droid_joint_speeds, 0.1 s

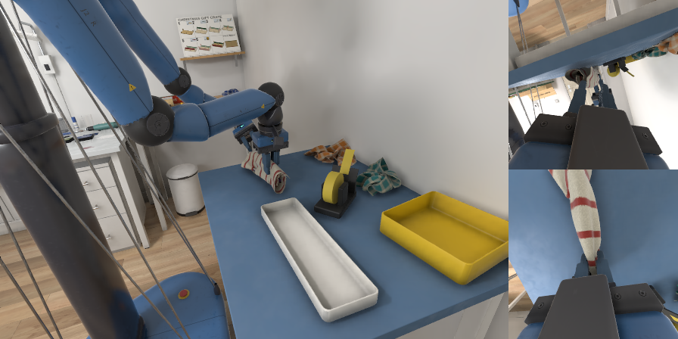R joints -26 13 81 8 -92 -70, 470 10 59, -2 14 -99, 99 12 0, 16. L joints 32 24 37 58 -103 23, 469 239 59, 6 -94 -34, 88 -11 46, 27. Torso joints 753. Base. Camera 275 -688 397, 18 89 -42, 97 -24 -10

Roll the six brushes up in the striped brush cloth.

[0.00, -0.01, 0.01, 0.00, 0.00, 0.00, 0.91, 0.00, -0.02, 0.03, 0.00, -0.01, 0.01, 0.71, 0.000, 0.000, 0.000, 0.00]
